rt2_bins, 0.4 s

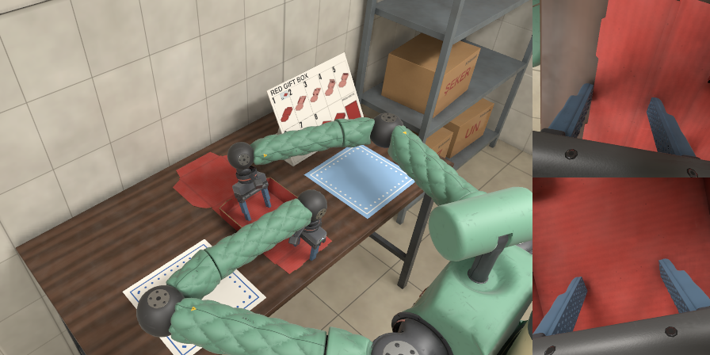R 761 7 17, -37 1 -93, 3 100 0, 81. L 538 15 14, 6 0 -100, 100 -3 6, 61. Base. Camera -81 777 1214, 53 -51 -68, -70 -72 0

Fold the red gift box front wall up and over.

0 128 128 127 128 128 128 68 130 128 131 128 128 127 118 128 128 128
